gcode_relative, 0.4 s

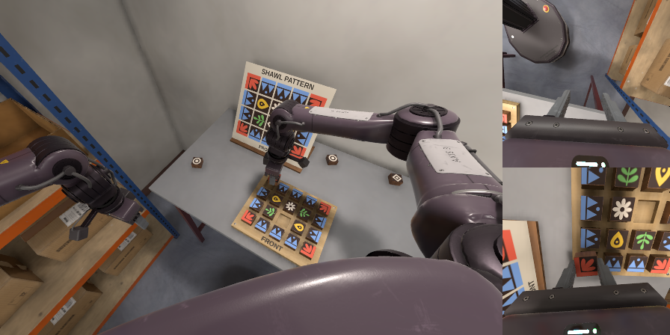R 504 -224 870, 0 0 -100, -77 63 0, 39. L 435 243 943, 0 0 -100, 59 80 0, 60. Base. Camera 127 -20 1517, 56 -17 -81, -28 -96 0

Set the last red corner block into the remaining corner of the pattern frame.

T1 G91 G1 X2.9 Y11.1 Z-5.7 A-0.1 B0.2 C-6.0 S28.8
